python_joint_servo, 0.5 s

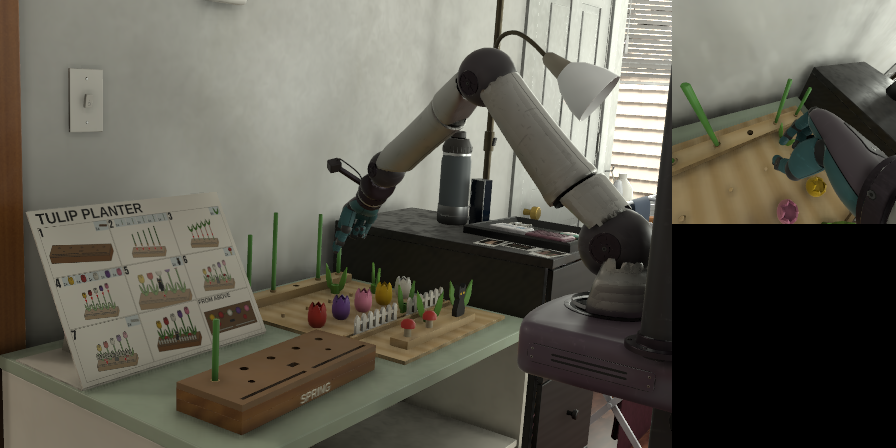R joints 0 45 -20 81 15 15 35, 719 -142 138, 27 23 -93, 65 -76 0, 9, tips 15 30 124, 15 64 125, 6 43 74, -10 40 66, -21 39 60. Torso joints 612. Base. Camera -331 1245 495, 60 -78 -17, -79 -61 5
arm.servo_j([-0.008, 0.778, -0.347, 1.416, 0.260, 0.269, 0.605])
arm.gripper.move(0.009)
arm.move_thumb(0.015, 0.030, 0.124)
arm.move_index(0.015, 0.064, 0.125)
arm.move_middle(0.006, 0.043, 0.074)
arm.move_ring(-0.010, 0.040, 0.066)
arm.move_little(-0.021, 0.039, 0.060)
torso.move(0.612)
base.move(0.000, 0.000, 0.000)

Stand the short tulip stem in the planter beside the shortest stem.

arm.servo_j([0.331, 1.032, -0.173, 0.965, 0.279, 0.426, 0.413])
arm.gripper.move(0.010)
arm.move_little(-0.022, 0.040, 0.060)
